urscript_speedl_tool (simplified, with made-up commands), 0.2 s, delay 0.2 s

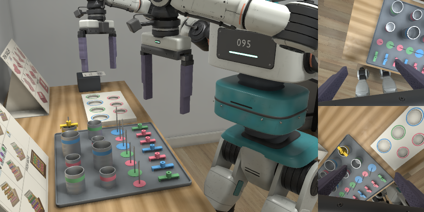R -219 311 1251, 2 99 -16, 61 12 79, 128. L 14 295 829, 0 100 0, -65 0 76, 128. Base. Camera 1351, 0 35 94, 100 1 0

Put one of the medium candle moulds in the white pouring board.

right: speedl(in_tool([-0.042, -0.059, 0.115, -0.12, -0.02, 0.66]), a=5)
right: rq_move(0)
left: speedl(in_tool([0.000, 0.000, 0.000, 0.00, 0.00, 0.00]), a=5)
left: rq_move(0)
set_base([0.000, 0.000, 0.00])
